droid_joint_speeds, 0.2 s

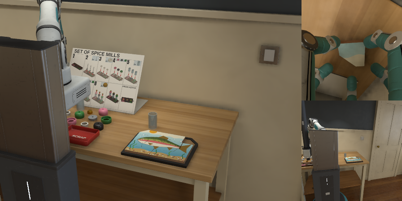R joints -33 53 84 0 43 62, 574 328 47, 0 -1 -100, 88 -48 0, 66, tips 0 -41 146, 40 -13 146, 24 33 147, -24 34 146, -39 -12 146. Torso joints 783. Base. Camera -1039 -856 781, 85 34 -40, 37 -93 -1

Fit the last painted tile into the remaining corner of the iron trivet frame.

[0.00, 0.18, -0.05, 0.00, -0.12, 0.00, 0.64, 0.000, 0.022, 0.000, -0.021, 0.005, 0.000, -0.016, -0.019, 0.000, 0.016, -0.022, 0.000, 0.017, 0.004, 0.000, 0.000, 0.000, 0.000, 0.00]
